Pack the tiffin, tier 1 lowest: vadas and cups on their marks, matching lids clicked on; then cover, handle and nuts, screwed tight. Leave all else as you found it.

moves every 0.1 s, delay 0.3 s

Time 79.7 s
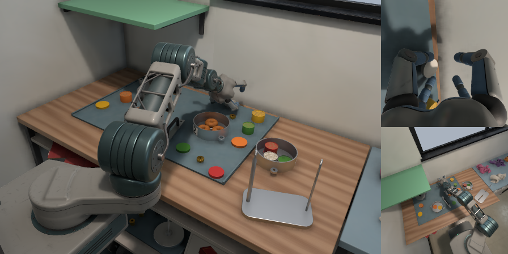C534 R547653535548556567580441491069t500455657i543500657m500543657r455500658e493581435

R494490447498513502500
R494492446498514503500
R494495446498514502500
R494496446498513501500
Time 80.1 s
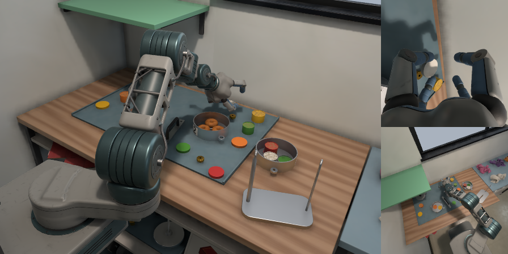C534 R544646518555558560580443482069t500455657i543500657m500543657r455500658e488570425

R493498446498513500500e485487476
R493499445498514500500e485489477
R493500446499514499500e485490479
R493501448500513499500e486493481
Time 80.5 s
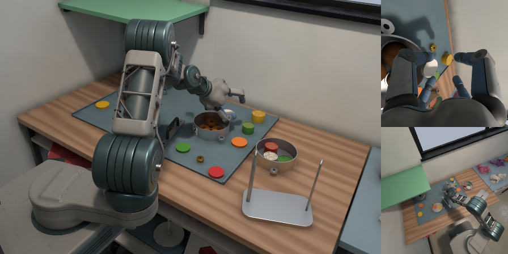C534 R541644495564561547577445468069t500455657i543500657m500543657r455500658e482561414

R493504453500511498500
R494507459499510498500
R494511467500508497500
R494515473501506497500
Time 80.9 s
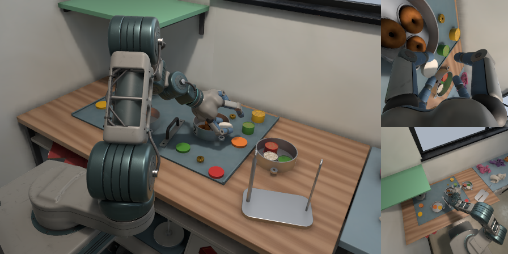C534 R537644472572560535569444455069t500455657i543500657m500543657r455500658e475557405

R494516480501503497500
R495515486501502498500
R497510493
hold
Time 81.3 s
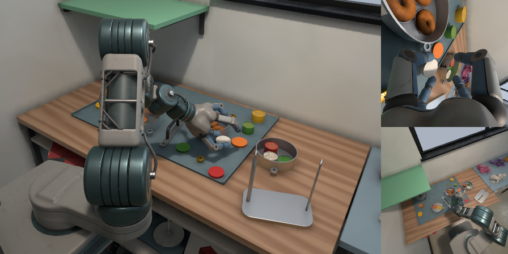C534 R534648459577557528563442448069t500455657i543500657m500543657r455500658e470557403

hold
hold
R499506500
R498512500
R498514500
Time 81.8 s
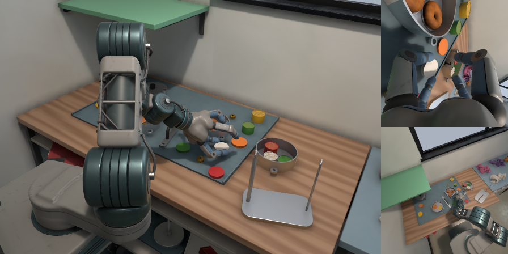C534 R533652456578556527561441447069t500455657i543500657m500543657r455500658e468560405

R499511500
R500506499
R500502500
hold
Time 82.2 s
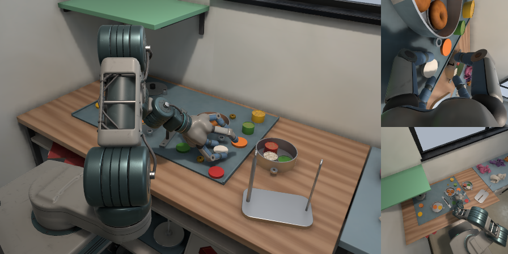C534 R532656456578556527561441447069t500455657i543500657m500543657r455500658e468562407

hold
Rt500501500r501500500
Rt500499500r499500500
Rt500498500i502500500m500502500r498500500
Rt500495500i505500500m500505500r495500500
Rt500495500i505500500m500505500r495500500
Ri504500500m500504500r495500500
Rt500495500r495500500
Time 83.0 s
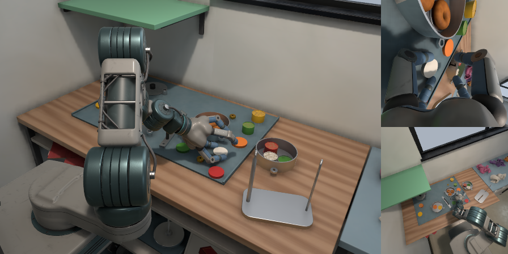C534 R532657456578556527561441447070t500455657i543500657m500544657r455500657e468563408

Rt500494501r494500501
Rr494500501
Rt500494501r493500501
R500498499t500493501r493500501
R500488500r492500501
R500476500
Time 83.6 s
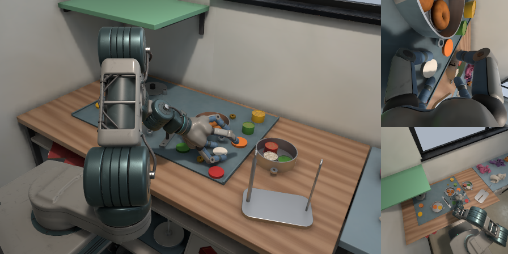C534 R532657456578555528560441446077t500453657i548500657m500548657r453500657e468563408

R500465500t500501500i502500500m500501500r501500500
R500462499t500504500m500502500r504500500
R501465500
R501475500
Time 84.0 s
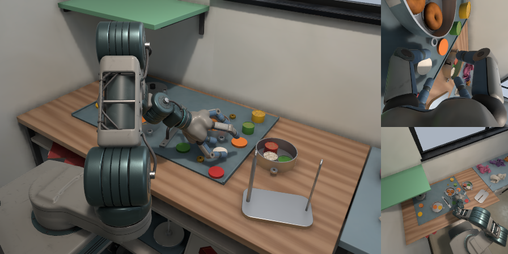C534 R532652456578556528561441447083t500446658i548500657m500548657r446500658e468560404

hold
hold
R500500501
hold
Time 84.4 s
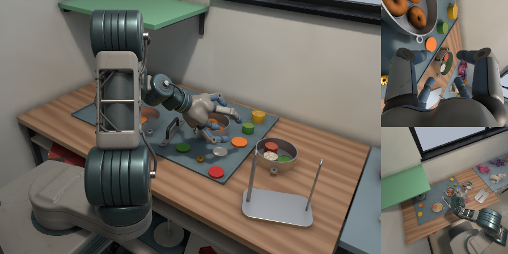C534 R532638456578556527561441447081t500450658i550500657m500550657r449500658e469552395

Rt500498500i504500501m500502501r496500500
Rt500487502i520500502m500513503r483500501
Rt500475503i547500497m500528503r450500495
Rt500467500i559500487m500536500r445500490
Rt500471497i546500485m500531497r448500481
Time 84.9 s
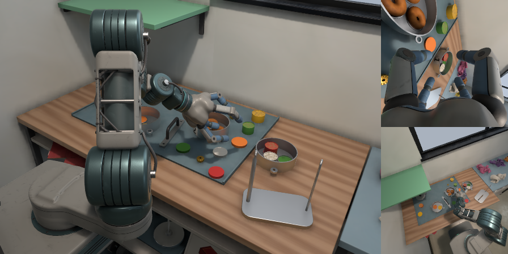C534 R532637456578556527561441447081t500450658i550500657m500550657r450500658e469551395

Rt500482497i528500485
Ri514500491r484500488
Ri508500494r492500493
Rt500499500i507500495
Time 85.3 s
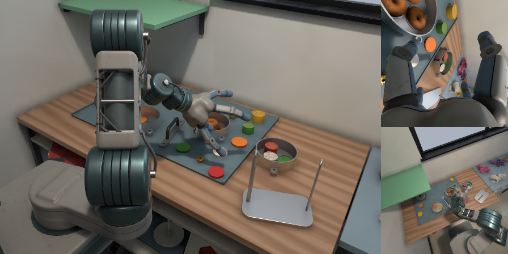C534 R532637456578556527561441447151t500415659i607500650m500585660r393500651e469552395

R503500504500501503500t500512500m500488500r498500498
R509501512498503508500t500512500
R516504521497505516500t500510499m500489499
R521506529498507524500t500510499m500490499
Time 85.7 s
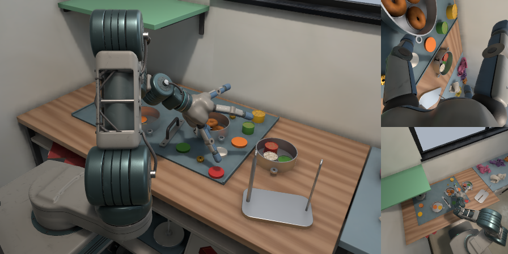C534 R532637456578556527561441447160t500407658i622500640m500593657r377500639e469552395

R524507533498509528500t500511500m500489500
R526508534498510530500t500512500m500488500
R527509536497512531500t500512500m500487500e542525538
R529510535496513531500t500512500m500488500
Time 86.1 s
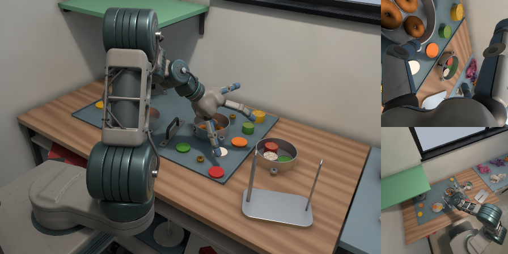C534 R538639463566572521568454443138t500421657i624500638m500578657r376500638e477551398

R528512533495512528500t500512500m500488500
R525515530495511525500t500512500m500488500
R519518522495509519500t500512500m500488500
R514521512497506512500t500512500m500488500
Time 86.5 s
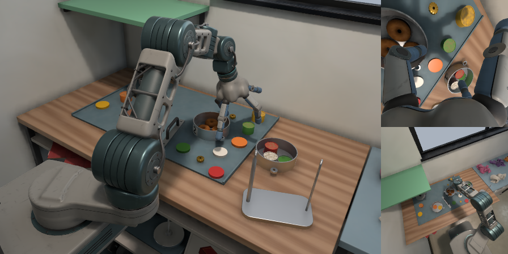C534 R547643476535593510572480433111t500435657i624500638m500566657r376500638e495561414

R507518506499503506500t500512500m500488500
R503509502500502502500t500511500m500488500
Rt500505500m500495500
Rt500503500m500495500
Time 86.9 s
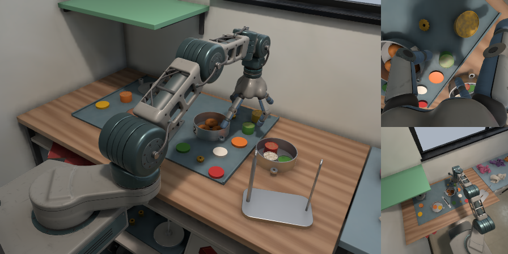C534 R556650487503600500565498424082t500451658i624500638m500551658r376500638e510578431

Rt500502499m500496499r501500501
R500503500t500501500m500496500r500500501e500505500
R500509499t500502499i499500501m500497499r502500502
R501512499t500499500i500500499m500501500r500500499
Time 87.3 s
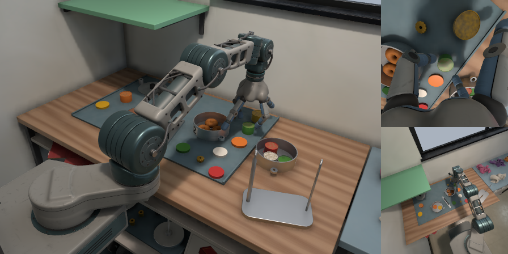C534 R557654488500600500563500423059t500462658i624500638m500540658r376500638e512581432

R501511500t500500501m500500501r499500499
R500509500t500500501i501500499m500500501r499500499
hold
R500501499
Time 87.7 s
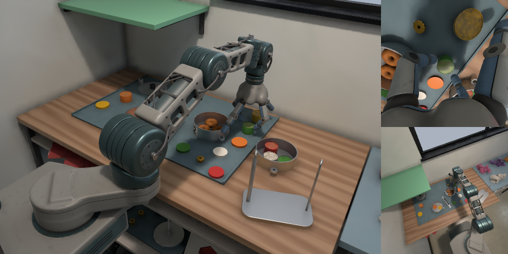C534 R557657488500600500563500423054t500464657i623500639m500536657r377500639e512583432

hold
hold
Rt500506500m500494500
hold
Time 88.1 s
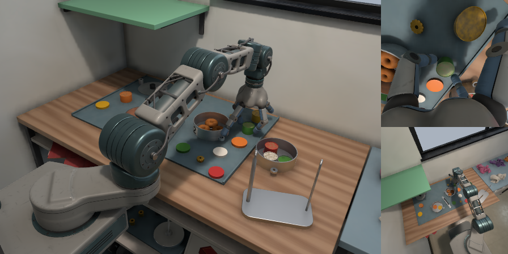C534 R557659488500600500563500423054t500464658i624500638m500537658r376500638e512583432

Rt500506500m500494500
hold
Rt500503499i497500502m500496499r502500502
Ri495500504r505500504
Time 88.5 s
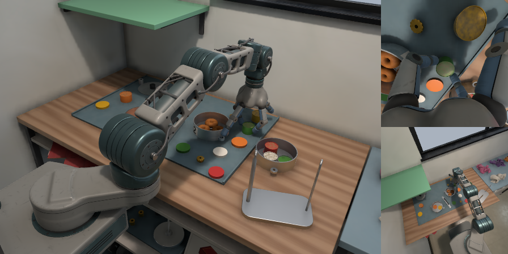C534 R557659487500600500563500422044t500469658i624500638m500532658r376500638e512583432

R500495500t500503499i495500505m500495498r505500505
R501487500i497500503r505500504
R503482496500503500500i496500503r504500503
R507480489500508500500i498500501r502500501
R514482479500515500500m500496499r501500501
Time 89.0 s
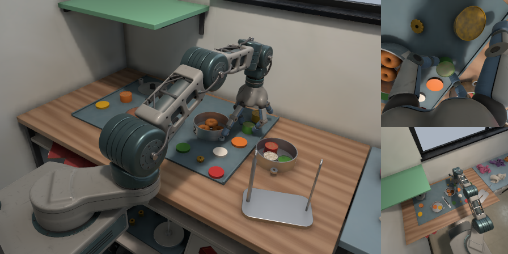C534 R557659487500600500563500422040t500471657i620500641m500530658r380500641e512583432

R521485470500521500500i499500501r501500501
R525488464500525500500
R527490461500528500500e512494474
R528492459500529500500
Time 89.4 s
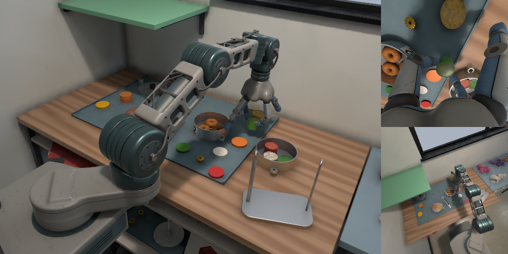C534 R561650481500600500550500413040t500471658i617500643m500530658r383500644e513579429

R528493459500529500500
R526495462500527500500
R523498467500524500500
R518504474500519500500
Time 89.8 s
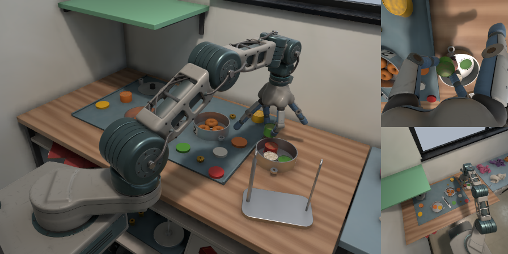C534 R571647466500600500516500401040t500471658i616500645m500530658r384500645e517575418

R512510482500513500500
R507510490499507500500
R503505496
R500501500500500500500
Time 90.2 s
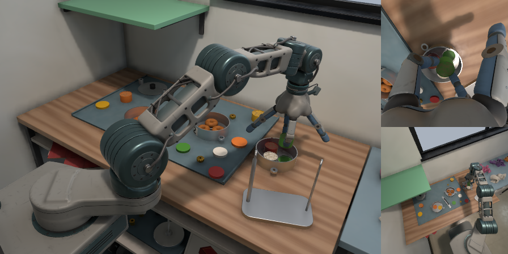C534 R581647450500600501478501402040t500471658i616500645m500530658r384500645e521574410

hold
hold
hold
R500512499
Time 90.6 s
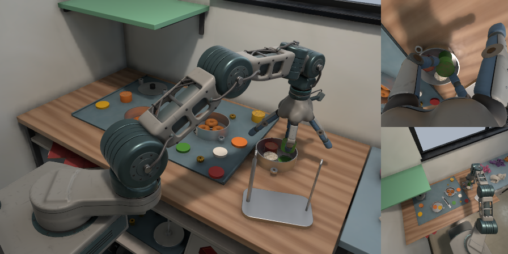C534 R582649449500600500474500403040t500471658i616500645m500530658r384500645e522575409

R500525499
R500529499
R500523500
R499513500
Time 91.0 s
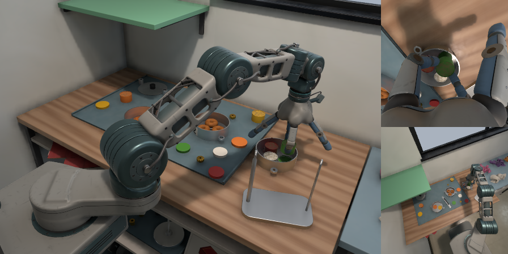C534 R582652448500600500474500403040t500471658i616500645m500530658r384500645e523575409

hold
R500500500
hold
R500501500500501500500m500497499
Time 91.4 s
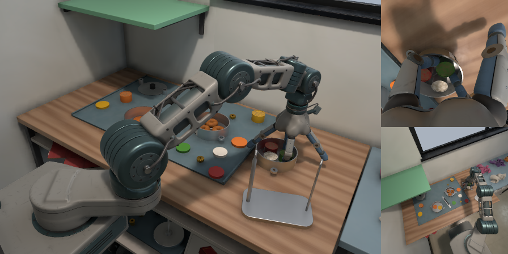C534 R582661448500600500474500403040t500471657i616500645m500530658r384500645e524578410

Rt500501500m500499500
R500500500t500499500m500501500
Rt500496500m500503500
Rt500496500m500504500
hold
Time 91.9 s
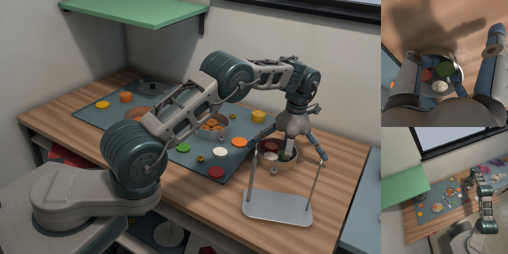C534 R582661448500600500473500404040t500471658i616500645m500530658r384500645e524578409

Ri503500497r497500497
hold
R500498500t500499500r497500498
R500490500e499500497
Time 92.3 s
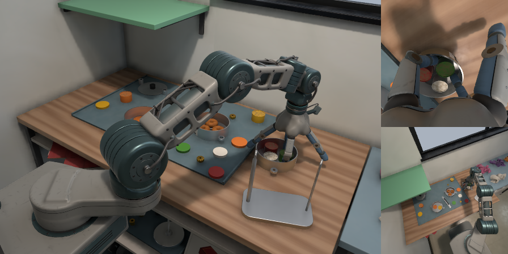C534 R582661448500600500473500404047t500467658i616500645m500533658r384500645e524578410

R500480500i502500499r498500499
R498474500500499500500i503500498m500499500r497500498
R495474501500497500500i503500497r497500497
R486480502500492500500i503500498r497500497
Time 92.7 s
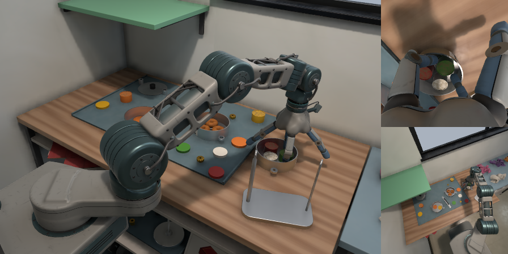C534 R582658448500600500473500404049t500466658i619500642m500534658r380500642e523578409

R476488502500488500500
R465495503500482499500
R456500504501477499500r499500499
R451504505501475499500
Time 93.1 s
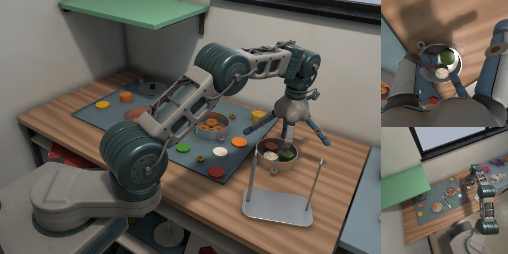C534 R579649449500600500479501402048t500466658i622500639m500533658r378500640e521573408

R450506505500474499500e474484488
R449507505500474500500
R450508504500474500500
R452510504500475499500
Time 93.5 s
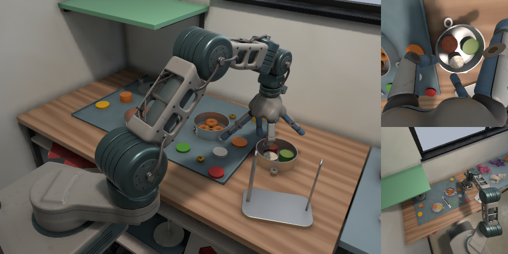C534 R562649451502600502510501401048t500466658i624500638m500533658r376500639e510563403

R457512505500477499500
R467514503500483500500
R479515502500489500500
R489511501
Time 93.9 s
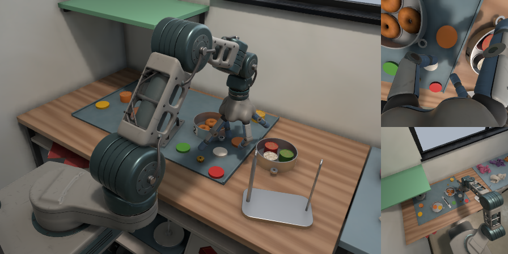C534 R538653454504600503551500414048t500466658i624500638m500533658r376500638e499557400

hold
R500500500500500501500
hold
hold
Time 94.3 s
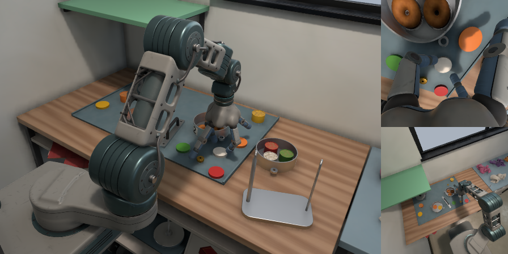C534 R530658455504600503562500422048t500466658i624500638m500533658r376500638e495556401

R500506500t500495500m500506500
R499511500500499500500
R500513500
R500510500
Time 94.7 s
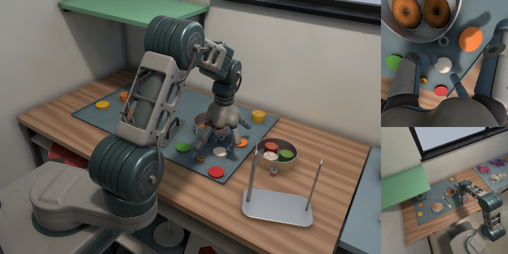C534 R531658455503600503562501422048t500466658i624500638m500533658r376500638e495556401

R500506500
R500502500
hold
hold
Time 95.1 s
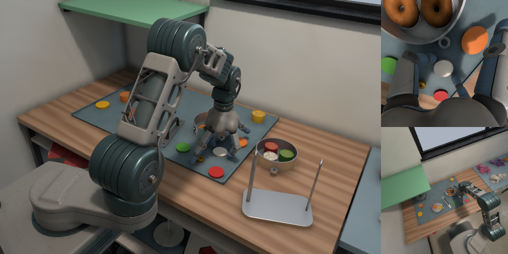C534 R530663455503600503563500422059t500461658i624500638m500539658r376500638e496558402

Rt500506500m500494500
hold
Rt500506500m500494500
Rt500505500m500494500
Rt500503499m500496499r501500500
Ri498500502m500496499r502500502
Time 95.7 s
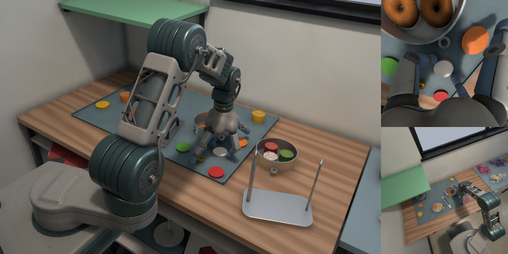C534 R531663455503600503563500422051t500466658i624500638m500535658r376500638e497558402

R500496500t500503499i497500503m500495498r504500503
R501487500i497500503r505500505
R508479499r505500504
R518476496500499500500i498500501m500496499r504500503
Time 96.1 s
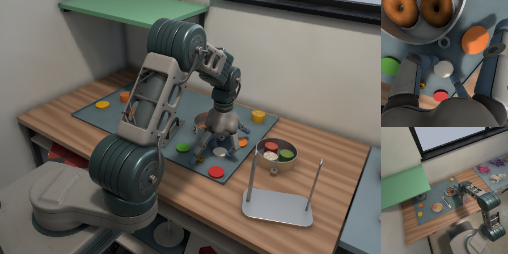C534 R531663455503600503563500422045t500469657i623500639m500532658r377500639e497558402

R530477493500498500500
R540479491499497500500i498500501e514505494
R546481490499497500500i497500503e518509496
R549484489500497500500
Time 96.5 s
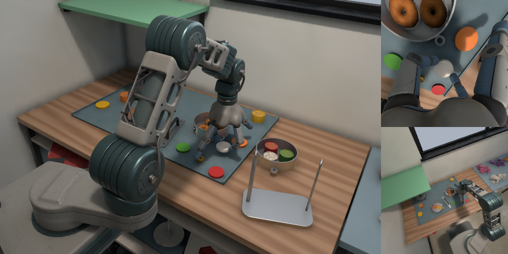C534 R534655455503600503564501423044t500469658i620500642m500532657r383500644e496556400

R547487490500497500500
R544491491500497499500i500500499
R535497493i502500498
R525505494500499499500
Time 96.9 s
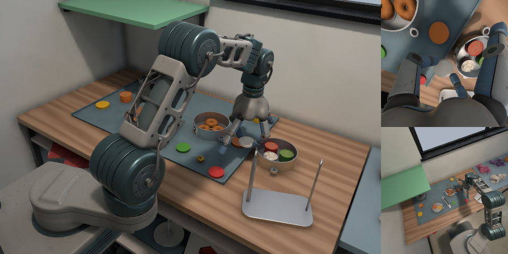C534 R553647450503600503567501426044t500469658i617500644m500532658r384500645e504559398

R514507497500499500500
R506504499
hold
hold
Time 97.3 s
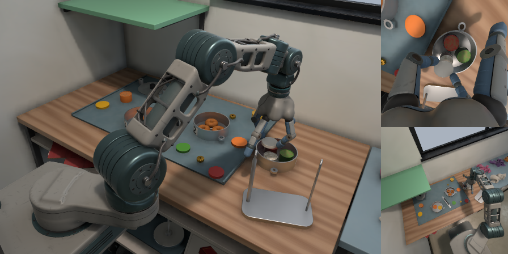C534 R568646446503600503569500428044t500469657i618500643m500532658r384500645e512563399

R500512500500500499500
R500524500
R500527500
R500522500
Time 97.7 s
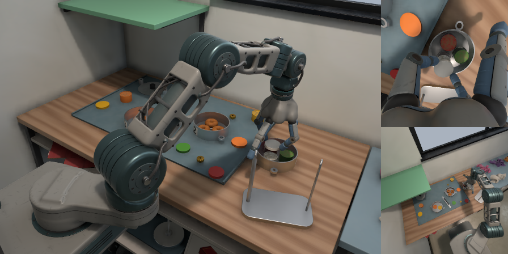C534 R569647445503600503570500428044t500469657i619500643m500532658r384500645e513564399

R500513500
R500505500
hold
hold
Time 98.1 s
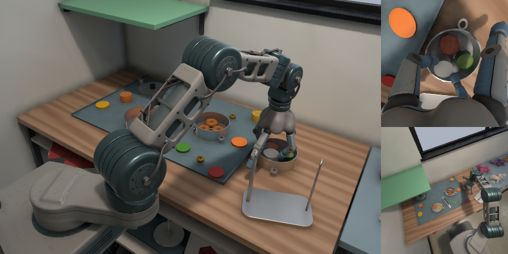C534 R569657445503600503570500428044t500469657i619500643m500532658r384500645e514567401

Rt500501500m500498500
Rt500501500m500501500
Rt500498500m500502500
Rt500496500m500504500
Rt500496500
Rt500497500i501500499r499500499
Ri503500497r495500496
Ri504500496r494500495
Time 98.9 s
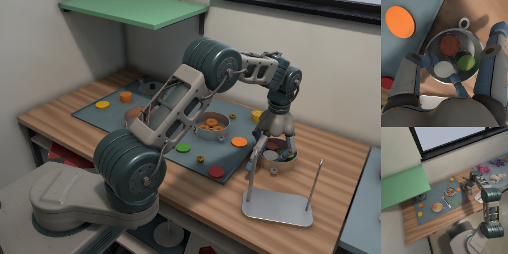C534 R569658445503600503570500428048t500467658i619500643m500534658r384500645e515567401

R500497500i504500497r494500495
R500493500
R500491499499500501500e500501498
R499492497497500503500i501500499
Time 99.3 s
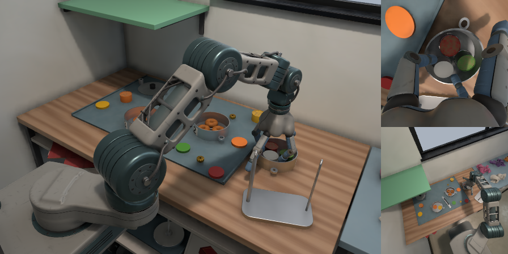C534 R569658445503600503570500428053t500464658i620500641m500536658r381500643e515567401

R498495497497500503500r499500499
hold
hold
hold
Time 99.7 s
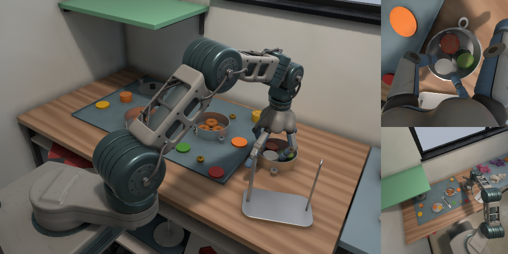C534 R569655444502600501570500428053t500464658i624500638m500537658r377500639e515567400

hold
Rt500513500m500487500
hold
Rt500512499m500487499
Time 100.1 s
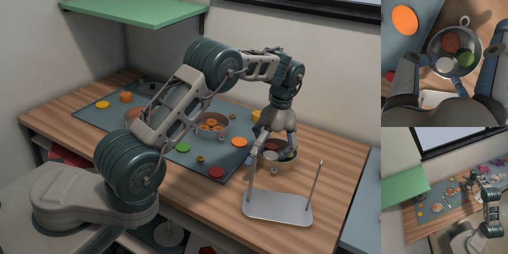C534 R569654444500600500570500429053t500464658i624500638m500537658r376500638e515568401

Rt500506498i499500500m500491497r501500501
Rt500503500i500500499m500496500r499500500
Rt500506497i498500502m500490495r502500502
Rt500499500i501500500m500501500r499500500
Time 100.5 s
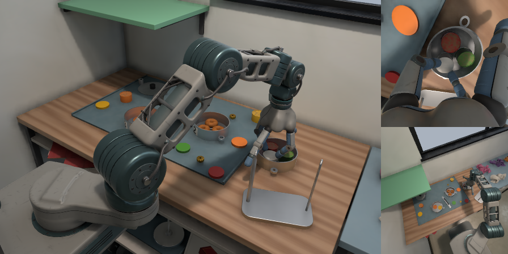C534 R569654444500600500570500429027t500478657i624500638m500523658r376500638e515568401

Rt500499501m500502501
R500501500
R501504500
R501507500
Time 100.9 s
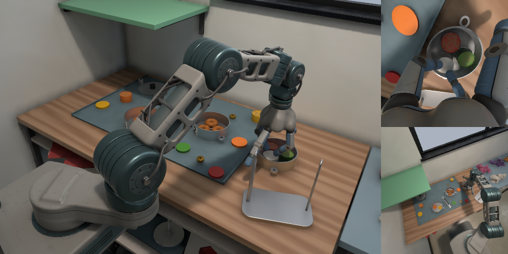C534 R569654444500600500570500429018t500481656i623500639m500518655r376500638e515568401

R500508500
R500510500
R500513499
R500515499t500499501
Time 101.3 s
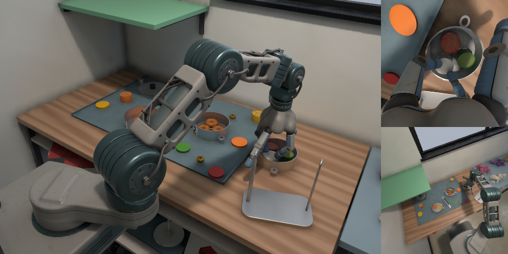C534 R569656444500600500570500429022t500480657i624500638m500521657r376500638e515568401

R500516500t500502499m500496498r501500501
R500516499t500507497i497500503m500488495r504500503
Rt500513494i494500506m500480490r507500506
R501511498t500516492i493500506m500476487r507500506
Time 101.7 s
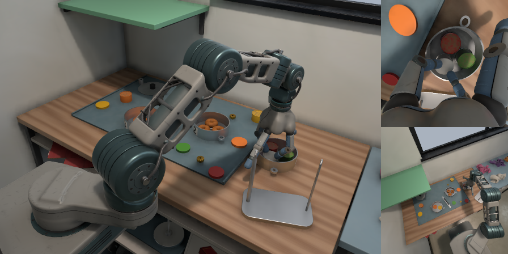C534 R569656444501600501570500429022t500480657i624500638m500521657r376500638e516568401

R502501497i492500506m500484490r507500505
R501493498t500502500i493500506m500492496r507500505
R500490500t500487507i507500493m500515508r492500494
R499491500
